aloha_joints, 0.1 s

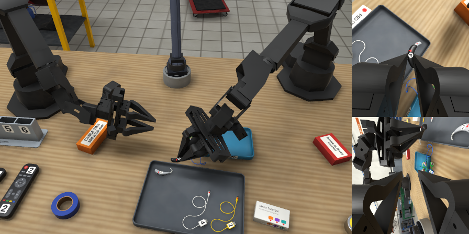R joints 37 11 133 122 52 117, 326 -97 119, 16 96 -25, 3 -26 -97, 26. L joints 48 34 76 28 42 142, 410 -21 80, 10 -58 -81, -95 -30 10, 9. Camera 826 -71 633, -71 6 -71, 9 100 -1
[0.845, 0.586, 1.326, 0.486, 0.737, 2.473, 0.14, 0.653, 0.192, 2.315, 2.137, 0.901, 2.040, 0.39]

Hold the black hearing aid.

[0.845, 0.531, 1.391, 0.584, 0.681, 2.471, 0.07, 0.637, 0.243, 2.243, 2.106, 0.894, 2.073, 0.39]
